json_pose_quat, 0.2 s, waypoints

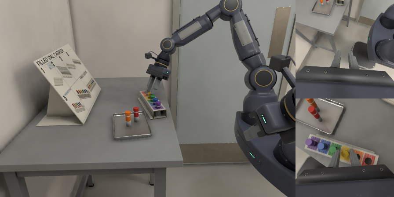R 536 -265 73, 39 30 -87, 60 -80 -1, 28. L 324 317 186, 17 -65 -74, -97 -26 0, 20. Base. Camera 562 744 448, -1 -93 -38, -100 2 -2
{"right": {"position": [0.536, -0.265, 0.073], "rotation": [0.083, -0.918, -0.304, -0.240], "gripper": 0.028}, "left": {"position": [0.324, 0.317, 0.186], "rotation": [0.220, 0.740, -0.569, 0.283], "gripper": 0.020}, "base": [0.000, 0.000, 0.000]}

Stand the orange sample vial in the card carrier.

{"right": {"position": [0.547, -0.241, 0.107], "rotation": [0.086, -0.908, -0.333, -0.239]}, "left": {"position": [0.324, 0.318, 0.186]}}
